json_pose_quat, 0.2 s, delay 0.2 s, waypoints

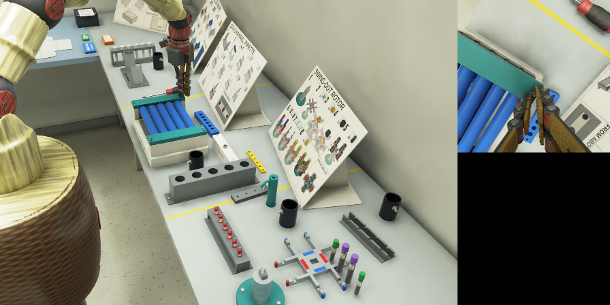R 582 538 124, 1 0 -100, 81 58 1, 7. Base. Camera 205 -851 886, 31 75 -59, 93 -36 3
{"arm": {"position": [0.582, 0.538, 0.124], "rotation": [0.002, 0.458, 0.889, 0.004], "gripper": 0.007}, "base": [0.000, 0.000, 0.000]}

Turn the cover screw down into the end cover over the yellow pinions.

{"arm": {"position": [0.576, 0.537, 0.123], "rotation": [0.001, 0.822, 0.569, 0.005], "gripper": 0.012}, "base": [0.000, -0.001, 0.000]}
